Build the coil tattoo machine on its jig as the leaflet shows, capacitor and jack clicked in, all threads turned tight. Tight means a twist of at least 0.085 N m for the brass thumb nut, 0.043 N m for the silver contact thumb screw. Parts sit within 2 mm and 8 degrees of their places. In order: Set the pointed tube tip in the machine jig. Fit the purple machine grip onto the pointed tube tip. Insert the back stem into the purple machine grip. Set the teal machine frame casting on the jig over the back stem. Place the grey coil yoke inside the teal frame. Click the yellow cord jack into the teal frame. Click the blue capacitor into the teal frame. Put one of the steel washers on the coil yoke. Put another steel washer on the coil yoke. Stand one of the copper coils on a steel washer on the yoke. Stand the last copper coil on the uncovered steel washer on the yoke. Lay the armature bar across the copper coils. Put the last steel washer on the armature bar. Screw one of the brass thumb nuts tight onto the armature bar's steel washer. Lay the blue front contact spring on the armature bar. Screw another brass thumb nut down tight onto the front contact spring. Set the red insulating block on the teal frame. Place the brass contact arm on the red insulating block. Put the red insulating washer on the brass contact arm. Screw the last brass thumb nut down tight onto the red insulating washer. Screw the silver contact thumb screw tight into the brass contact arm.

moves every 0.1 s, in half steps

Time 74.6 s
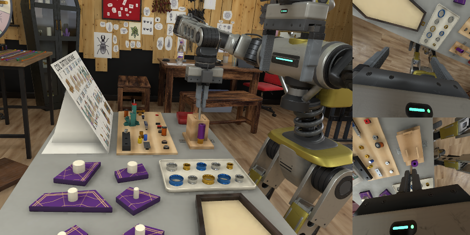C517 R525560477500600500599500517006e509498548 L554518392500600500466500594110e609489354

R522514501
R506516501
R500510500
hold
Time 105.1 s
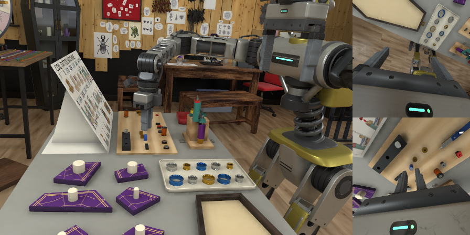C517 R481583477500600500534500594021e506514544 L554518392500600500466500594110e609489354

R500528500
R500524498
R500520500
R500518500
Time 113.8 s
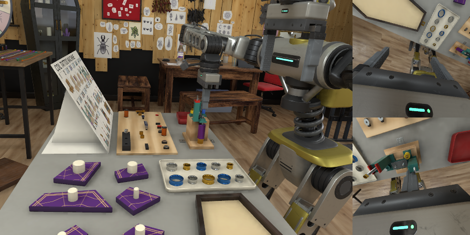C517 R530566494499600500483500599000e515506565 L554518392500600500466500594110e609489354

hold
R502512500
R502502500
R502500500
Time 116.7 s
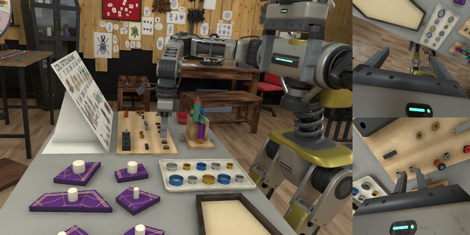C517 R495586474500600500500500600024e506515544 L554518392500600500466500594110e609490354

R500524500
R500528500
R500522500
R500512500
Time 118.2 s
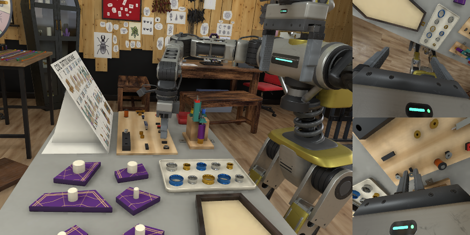C517 R496585474500600500507500600013e506515544 L554518392500600500466500594110e609490354

R521408507500536500500e506452515
R534406511500546500500e511448521
R545412518502552500500e513456522
R555416521502552500500e515456522
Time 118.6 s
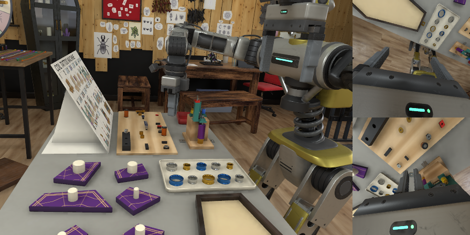C517 R503565477500600500539500592013e508505549 L554518392500600500466500594110e609490354

R564420522500550498500
R566424523500550498500
R566432525500552498500
R564456524500558500500
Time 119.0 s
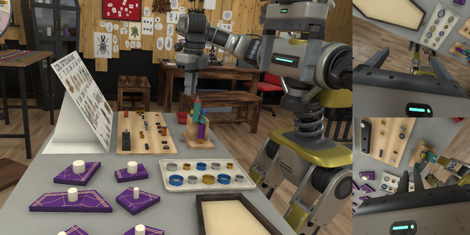C517 R516549482500600499570501571013e512496554 L554518392500600500466500594110e609490354

R557488520502564500500
R538536513502562498500
R521576507500556498500e494520503
R508580503500544498500e492522499
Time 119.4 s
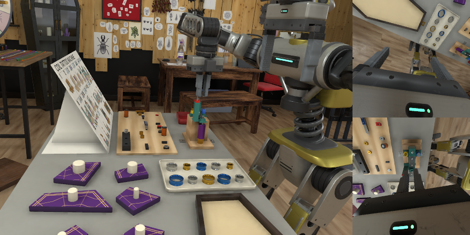C517 R525555485500600500594500534013e513496556 L554518392500600500466500594110e609490354

R502562500500530500500
R500542500500518500500
R500526500498512500500
R500514500
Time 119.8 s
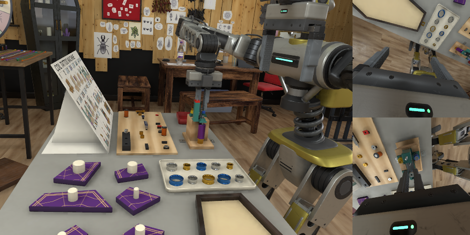C517 R526565485500600500598500518013e511500555 L554518392500600500466500594110e609490354

R500508500
hold
hold
R500500500
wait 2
R500504500
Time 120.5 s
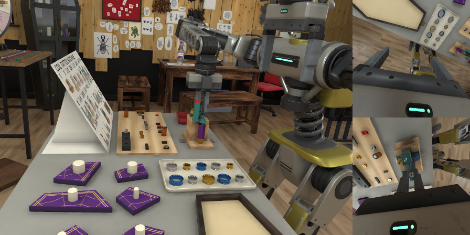C517 R526566485500600499599500517013e511501556 L554518392500600500466500594110e609490354

R500510500
R500512500502502500500
R500512500
R500512500
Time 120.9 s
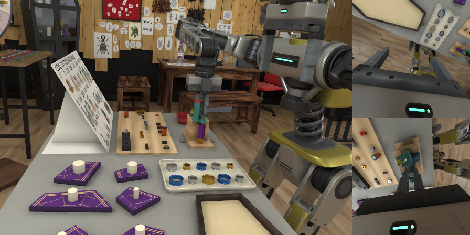C517 R526568485500600500599500516013e511502555 L554518392500600500466500594110e609490354

R500512500
R500510500
hold
hold
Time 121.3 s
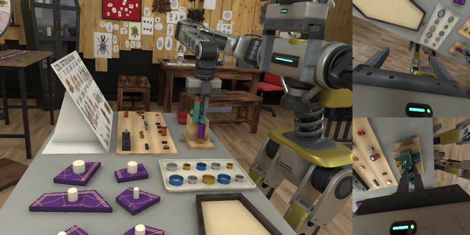C517 R526570485500600500599500516013e510503555 L554518392500600500466500594110e609490354

R500500500500500500510
R500500500500500500505
hold
hold
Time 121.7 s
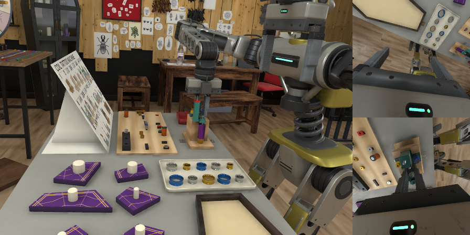C517 R526570485500600500599500516018e510503555 L554518392500600500466500594110e609490354

hold
hold
R500480500500502500500
R500456500500508500500
R500436500500520502500
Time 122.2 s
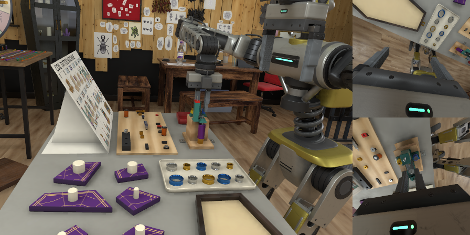C517 R526564485500600500599500512018e511501555 L554518392500600500466500594110e609490354

R500424498500530500500
R495422495500534500500e514456502
R489430491500536500500
R480448485500536500500
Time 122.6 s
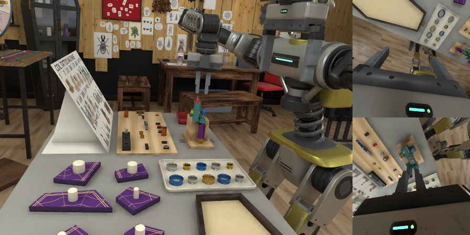C517 R524548484500600500599500486018e514492556 L554518392500600500466500594110e609490354

R473466480500536500505
R466486474500536500500
R461502469500536500500
R452518462500536500500
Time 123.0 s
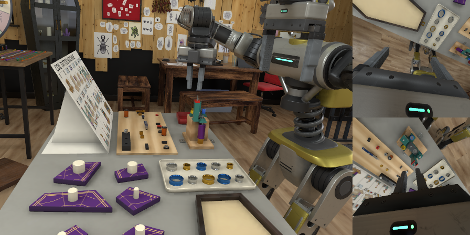C517 R516546478500600500592500460023e513490551 L554518392500600500466500594110e609490354

R446528459500536500500
R446536457500536500500
R446542457500536500500e486508454
R452546462500536500500
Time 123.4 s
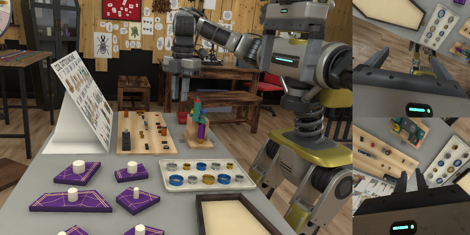C517 R505554468501600500577500436023e509492541 L554518392500600500466500594110e609490354

R461548469500536502500
R468558476500536502500
R473570480498536502500
R480578485498536500500
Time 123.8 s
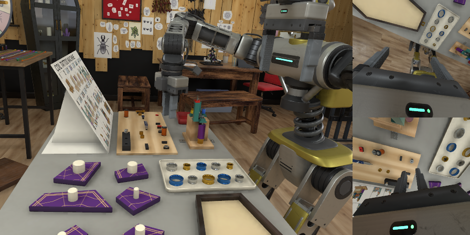C517 R498568463500600500557500418023e507497534 L554518392500600500466500594110e609490354

R489580491500534500500
R495574497500530500500
R500562500500526500500
R500542500500518502500
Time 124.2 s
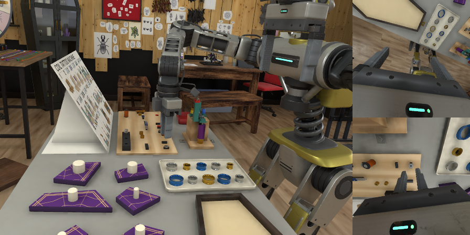C517 R497583463501600500538500408023e505505531 L554518392500600500466500594110e609490354

R500526500500510502500
R500514500500506500500
R500508500
R500504500498502500500
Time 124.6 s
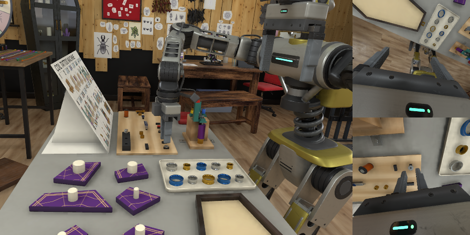C517 R497586462500600500534500406023e505507530 L554518392500600500466500594110e609490354

hold
R500500500500500500500
hold
R500500500
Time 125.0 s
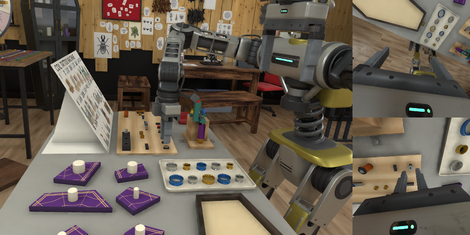C517 R497586462500600500534500406023e505507530 L554518392500600500466500594110e609490354

R500510502
R500522502
R500526500
R500522498
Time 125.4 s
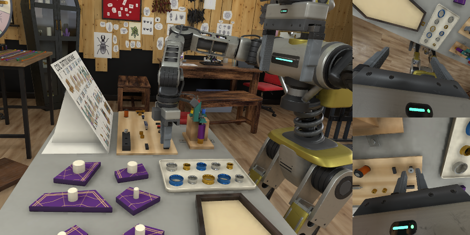C517 R497590463500600500534500406023e504509530 L554518392500600500466500594110e609490354

hold
R500504500
R500500500500500500476
hold
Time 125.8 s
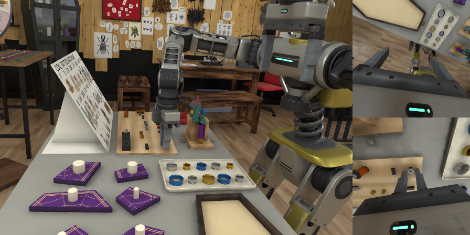C517 R497591463500600500534500406014e504510529 L554518392500600500466500594110e609490354

hold
hold
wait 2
R500472500500490500500
R502442502500480500500
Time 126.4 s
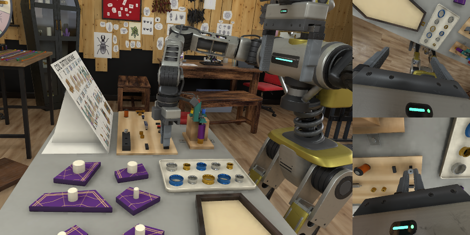C517 R497587462500600500539500408013e504508530 L554518392500600500466500594110e609490354

R507418505500470500500e508452515
R512410513500466500500
R521412519500464500500
R528422524502464500500
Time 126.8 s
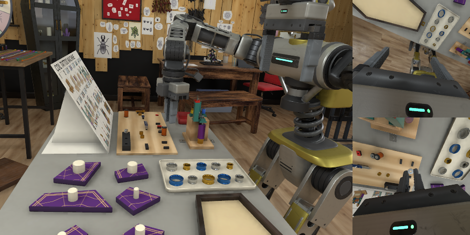C517 R500570465500600500558500418013e507499535 L554518392500600500466500594110e609490354

R530434528502462500500
R535444532500462498500
R544446538500462498500
R548442544500462500500
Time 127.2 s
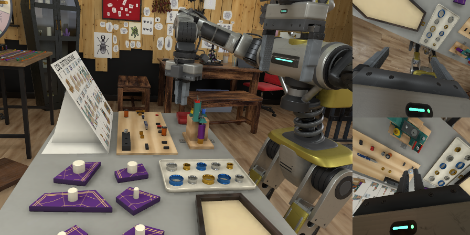C517 R508557472500600500579500438013e510493544 L554518392500600500466500594110e609490354

R553442547502462500500
R551448547502462500500
R544460542500462500500
R539476535500462498500e517492534
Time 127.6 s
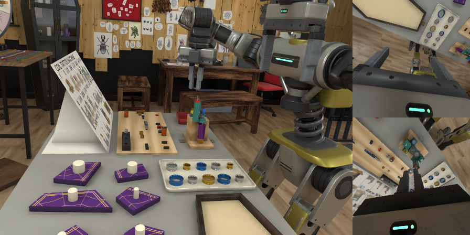C517 R519545483499600500594501467013e514490554 L554518392500600500466500594110e609490354

R534496530502462498500
R528518526502462500500
R521544519500460500500
R514564512500462498500
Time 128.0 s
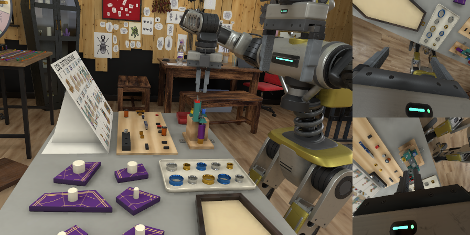C517 R524549488499600500600501492013e515492559 L554518392500600500466500594110e609489354

R507572505500466498500
R500570502500470500500
R500552500500478502500
R500532498500488500500
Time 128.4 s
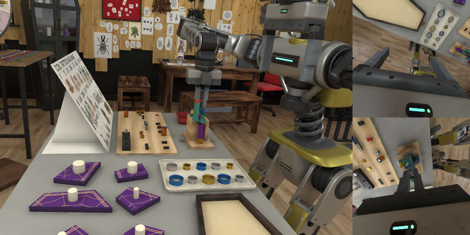C517 R525564488500600501599500515013e513500559 L554518392500600500466500594110e609489354

R500516498500494500500
R500508500
R500504500
hold
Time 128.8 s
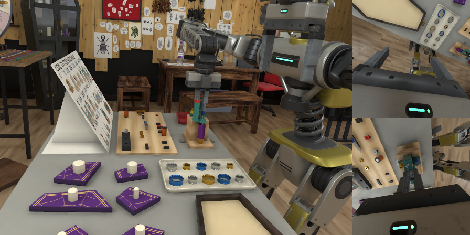C517 R525566488500600501599500517013e512501558 L554518392500600500466500594110e609489354

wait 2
R500502500
R500506500
R500510500e500498500
R500512500
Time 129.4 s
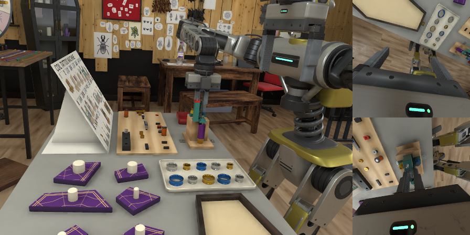C517 R525567488500600500599500517013e512501558 L554518392500600500466500594110e609490354

R500510500
R502510500
R500512500
R500510500
